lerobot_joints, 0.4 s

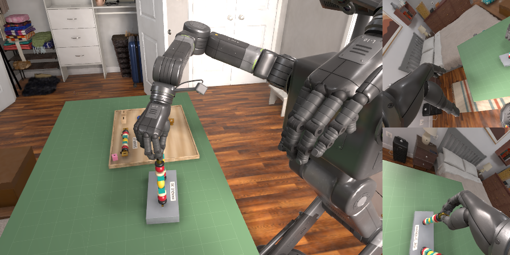R joints 114 49 -108 106 94 -49 17, 490 -141 209, 0 0 -100, 75 66 0, 0, tips 15 38 124, 24 52 124, 7 54 124, -10 40 60, -21 40 55. L joints 131 54 -76 113 98 -104 60, 363 218 438, 0 0 -100, -100 0 0, 96, tips 15 12 123, 21 -106 124, 4 -106 125, -13 -107 122, -28 -104 102. Torso joints 320. Base. Camera 665 437 643, -37 -78 -51, -91 43 0
{"right_j1.pos": 114.3, "right_j2.pos": 48.8, "right_j3.pos": -108.4, "right_j4.pos": 106.4, "right_j5.pos": 93.9, "right_j6.pos": -49.2, "right_j7.pos": 17.1, "right_grip.pos": 0, "right_thumb_x.pos": 15.3, "right_thumb_y.pos": 38.5, "right_thumb_z.pos": 123.5, "right_index_x.pos": 23.6, "right_index_y.pos": 52.0, "right_index_z.pos": 124.2, "right_middle_x.pos": 6.8, "right_middle_y.pos": 53.5, "right_middle_z.pos": 124.3, "right_ring_x.pos": -9.9, "right_ring_y.pos": 40.0, "right_ring_z.pos": 60.5, "right_little_x.pos": -21.3, "right_little_y.pos": 39.8, "right_little_z.pos": 54.6, "left_j1.pos": 130.9, "left_j2.pos": 54.1, "left_j3.pos": -76.3, "left_j4.pos": 113.2, "left_j5.pos": 97.9, "left_j6.pos": -104.0, "left_j7.pos": 60.3, "left_grip.pos": 100, "left_thumb_x.pos": 15.1, "left_thumb_y.pos": 12.0, "left_thumb_z.pos": 123.1, "left_index_x.pos": 21.1, "left_index_y.pos": -105.7, "left_index_z.pos": 124.2, "left_middle_x.pos": 4.0, "left_middle_y.pos": -106.2, "left_middle_z.pos": 125.3, "left_ring_x.pos": -12.5, "left_ring_y.pos": -106.9, "left_ring_z.pos": 121.5, "left_little_x.pos": -28.1, "left_little_y.pos": -104.4, "left_little_z.pos": 102.2, "t1.pos": 320.1, "forward.pos": 0.0, "left.pos": 0.0, "turn_left.pos": 0.0}

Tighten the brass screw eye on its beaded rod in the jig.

{"right_j1.pos": 115.0, "right_j2.pos": 48.4, "right_j3.pos": -109.0, "right_j4.pos": 107.2, "right_j5.pos": 91.2, "right_j6.pos": -49.8, "right_j7.pos": 22.6, "right_grip.pos": 0, "right_thumb_x.pos": 20.7, "right_thumb_y.pos": 75.5, "right_thumb_z.pos": 102.5, "right_index_x.pos": 18.7, "right_index_y.pos": 33.9, "right_index_z.pos": 115.2, "right_middle_x.pos": 4.3, "right_middle_y.pos": 34.9, "right_middle_z.pos": 113.0, "right_ring_x.pos": -9.9, "right_ring_y.pos": 41.0, "right_ring_z.pos": 57.1, "right_little_x.pos": -21.2, "right_little_y.pos": 40.3, "right_little_z.pos": 53.0, "left_j1.pos": 130.9, "left_j2.pos": 54.1, "left_j3.pos": -76.3, "left_j4.pos": 113.2, "left_j5.pos": 97.9, "left_j6.pos": -104.0, "left_j7.pos": 60.3, "left_grip.pos": 100, "left_thumb_x.pos": 15.1, "left_thumb_y.pos": 12.0, "left_thumb_z.pos": 123.1, "left_index_x.pos": 21.1, "left_index_y.pos": -105.6, "left_index_z.pos": 124.2, "left_middle_x.pos": 4.0, "left_middle_y.pos": -106.2, "left_middle_z.pos": 125.3, "left_ring_x.pos": -12.5, "left_ring_y.pos": -106.9, "left_ring_z.pos": 121.5, "left_little_x.pos": -28.1, "left_little_y.pos": -104.4, "left_little_z.pos": 102.2, "t1.pos": 320.2, "forward.pos": 0.0, "left.pos": 0.0, "turn_left.pos": 0.0}
